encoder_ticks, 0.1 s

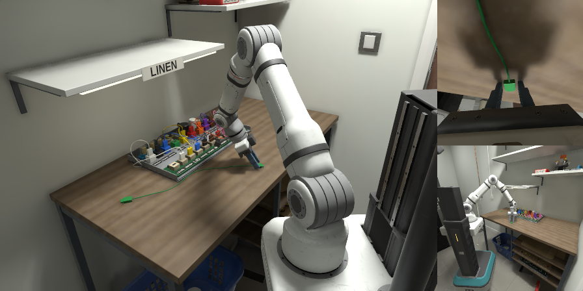R joints 69 42 104 -33 55 141, 139 -486 17, -50 6 -86, -11 -99 -1, 31. Torso joints 471. Base. Camera 268 553 651, 1 -88 -47, -100 1 -4
2834,2524,3229,1670,2670,3655,31,471,0,0,2048

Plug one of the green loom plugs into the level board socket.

2833,2524,3230,1667,2668,3653,0,471,0,0,2048
